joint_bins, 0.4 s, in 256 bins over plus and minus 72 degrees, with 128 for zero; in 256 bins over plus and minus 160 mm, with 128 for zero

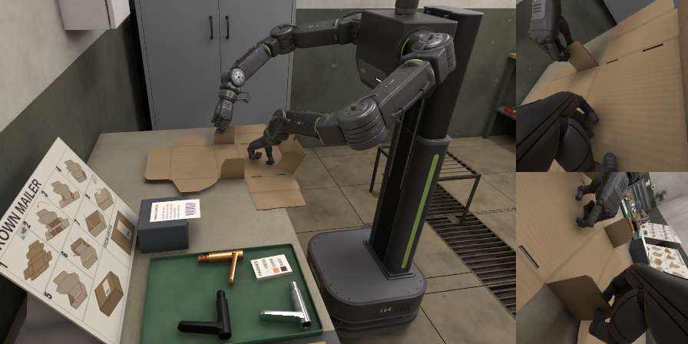R joints 78 38 -102 78 108 -29 -71, 609 -125 854, 42 -2 -91, 4 100 0, 0, tips 15 31 91, 16 42 91, 6 38 57, -8 34 50, -18 34 45. L joints 65 33 -97 101 42 -43 40, 485 23 801, 0 0 -100, -71 71 0, 29, tips 13 -11 90, 13 -68 91, 5 -37 62, -8 -34 56, -17 -33 50. Torso joints 725. Base. Camera 704 1084 1398, -17 -85 -51, -98 18 2

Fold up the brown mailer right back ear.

136 136 119 147 116 133 146 0 128 128 128 128 128 128 128 128 127 128 128 127 128 129 126 128 128 128 128 128 128 128 113 129 128 129 128 128 128 128 128 128 128 128 128 128 128 128 128 128 128 128
